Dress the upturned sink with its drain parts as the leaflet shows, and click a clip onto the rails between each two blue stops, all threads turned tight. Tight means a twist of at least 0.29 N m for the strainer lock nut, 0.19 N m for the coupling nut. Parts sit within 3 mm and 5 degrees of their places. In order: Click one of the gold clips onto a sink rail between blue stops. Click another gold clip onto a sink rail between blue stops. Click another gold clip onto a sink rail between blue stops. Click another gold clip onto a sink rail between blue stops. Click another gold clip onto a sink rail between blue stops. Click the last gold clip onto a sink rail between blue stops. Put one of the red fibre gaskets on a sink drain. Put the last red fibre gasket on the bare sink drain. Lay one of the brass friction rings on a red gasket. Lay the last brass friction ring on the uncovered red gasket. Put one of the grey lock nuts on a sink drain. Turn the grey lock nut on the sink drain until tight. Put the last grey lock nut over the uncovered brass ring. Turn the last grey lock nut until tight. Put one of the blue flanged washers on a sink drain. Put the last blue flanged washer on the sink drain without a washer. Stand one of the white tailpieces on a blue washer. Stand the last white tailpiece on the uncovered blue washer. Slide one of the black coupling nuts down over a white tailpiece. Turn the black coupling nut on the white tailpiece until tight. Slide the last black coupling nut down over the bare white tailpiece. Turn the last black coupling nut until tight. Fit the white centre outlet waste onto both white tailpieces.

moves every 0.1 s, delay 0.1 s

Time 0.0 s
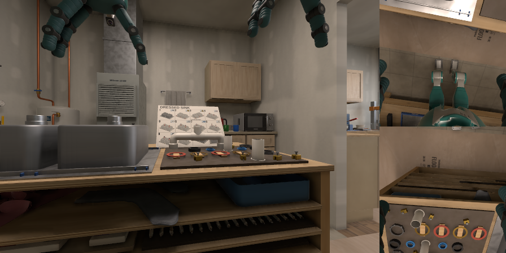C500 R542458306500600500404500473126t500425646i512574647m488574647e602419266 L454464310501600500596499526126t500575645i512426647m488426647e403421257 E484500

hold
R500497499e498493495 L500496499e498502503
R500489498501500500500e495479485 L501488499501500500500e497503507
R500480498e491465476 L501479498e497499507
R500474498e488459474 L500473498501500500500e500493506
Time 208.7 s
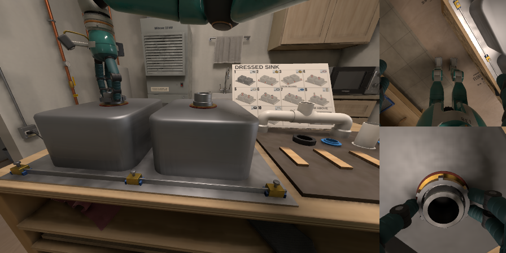C520 R442509343500600500430500571056t500463645i512536646m488537647e515463329 L419461275501600500570499571126t500575645i512426647m488426647e403432208 E454520

R500502500500550500500
R500502501499558500500
R500502501499559500500
R500502500499559499500
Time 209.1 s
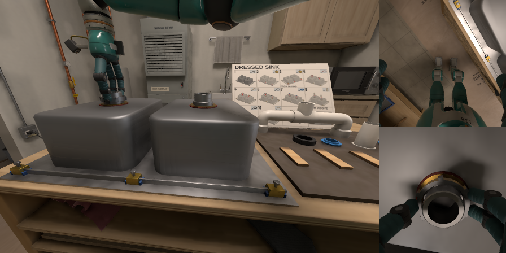C520 R442509343500600500492500600056t500463645i512536646m488537647e515463329 L419461275501600500570499571126t500575645i512426647m488426647e403432208 E454520

R500502500499559499500
R500502500499559500500
R501502500499559500500
R501502500499559499500
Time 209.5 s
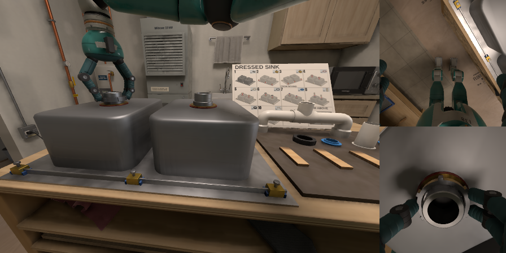C520 R442510344500600500572500570056t500463645i512536646m488537647e515463329 L419461275501600500570499571126t500575645i512426647m488426647e403432208 E454520

R500502500499560499500
R500501500499560500500
R500501499499559500500
R500502499499559499500
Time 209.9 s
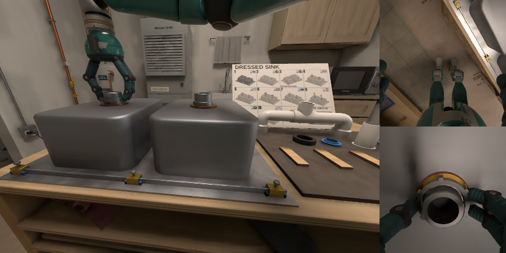C520 R442510344500600500599500488056t500463645i512536646m488537647e515463329 L419461275501600500570499571126t500575645i512426647m488426647e403432208 E454520

R500502499499558499500
R500501499500558500500
R500502499500559500500
R500502499499559500500
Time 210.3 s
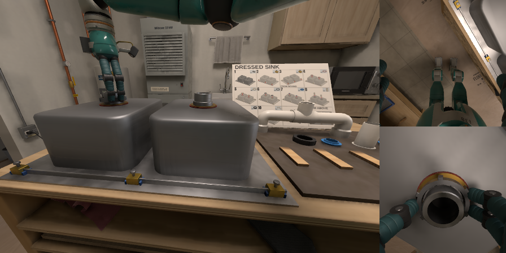C520 R442510344500600501553501415056t500463645i512536646m488537647e515463329 L419461275501600500570499571126t500575645i512426647m488426647e403432208 E454520

R499501499499558500500
R499501500499558499500
R499502500499559500500
R499502500499559500500
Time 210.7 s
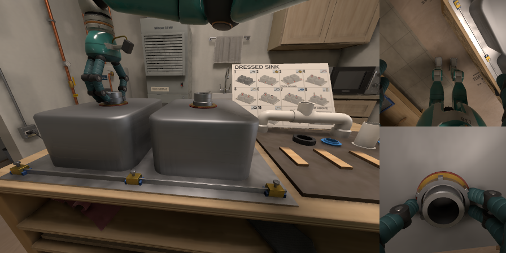C520 R442510344500600500468500405056t500463645i512536646m488537647e515463329 L419461275501600500570499571126t500575645i512426647m488426647e403432208 E454520

R499502500499558500500t500509499i500494500m500493499
R499502500499558500500t500503500i500498500m500498500
R499502500499555500500t500499500i500501500m500501500
R499502500499534500500t500498500i500502500m500502500
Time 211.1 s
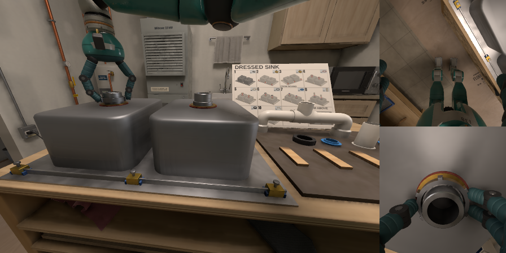C520 R442510343500600500407500464058t500462646i512536647m488538647e515463329 L419461275501600500570499571126t500575645i512426647m488426647e403432208 E454520

R499501500500512500500t500497500i500504500m500503500
Rt500496500i500505500m500504500
Rt500494500i500506500m500506500
Rm500503500
